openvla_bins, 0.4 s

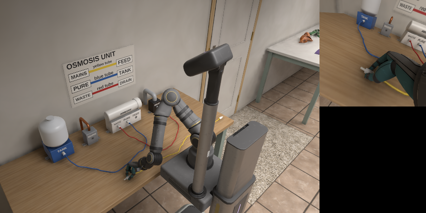R -167 376 1330, -36 89 27, -62 -45 65, 4, tips 14 27 105, 14 49 105, 5 37 56. Base. Camera 1074, 2 -83 -56

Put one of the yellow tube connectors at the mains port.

97 104 123 120 155 145 0 128 130 128 128 126 127 128 129 126 128 128 128
